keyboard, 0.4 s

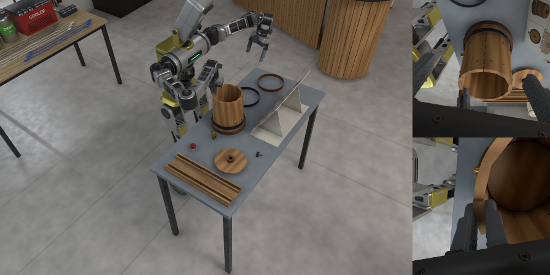R -27 1258 1548, 2 98 18, 96 3 -27, 11. L 216 1117 1692, -29 94 -19, 54 0 -84, 110. Base. Camera 1499, -4 73 69, 100 6 0

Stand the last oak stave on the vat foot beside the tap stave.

R> a1 f12 x11
